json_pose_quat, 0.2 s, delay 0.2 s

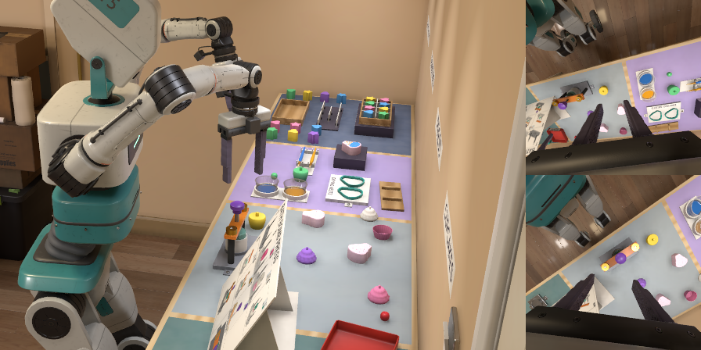R 418 -23 267, 0 -1 -100, 78 62 -1, 88. L 390 304 299, 24 -21 -95, 29 95 -13, 48. Base. Camera 475 -1741 1049, 0 91 -42, 100 2 4
{"right": {"position": [0.418, -0.023, 0.267], "rotation": [0.000, 0.434, 0.901, -0.003], "gripper": 0.088}, "left": {"position": [0.390, 0.304, 0.299], "rotation": [0.136, 0.134, 0.978, -0.086], "gripper": 0.048}, "base": [0.000, 0.000, 0.000]}

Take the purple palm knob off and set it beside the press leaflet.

{"right": {"position": [0.405, 0.018, 0.199], "rotation": [0.001, 0.724, 0.689, 0.001], "gripper": 0.064}, "left": {"position": [0.393, 0.300, 0.238], "rotation": [0.285, 0.253, 0.915, -0.129], "gripper": 0.046}}
